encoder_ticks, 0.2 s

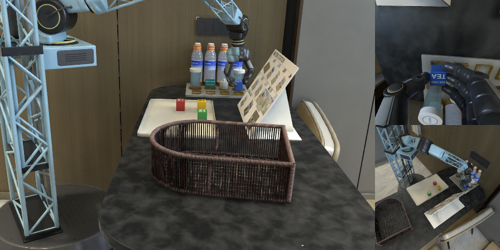R joints 37 67 50 78 -56 52 -124, 888 -122 85, 14 4 -99, -83 55 -10, 33, tips 0 -28 175, 30 20 176, 0 29 179, -30 22 177. Torso joints 508. Base. Camera -353 -1631 523, 50 80 -33, 85 -53 2
2474,2813,2619,2935,1414,2637,639,33,0,-28,175,30,20,176,0,29,179,-30,22,177,508,0,0,2048

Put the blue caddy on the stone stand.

2472,2815,2614,2938,1406,2620,642,18,0,-21,173,30,20,177,0,18,176,-30,23,176,509,0,0,2048
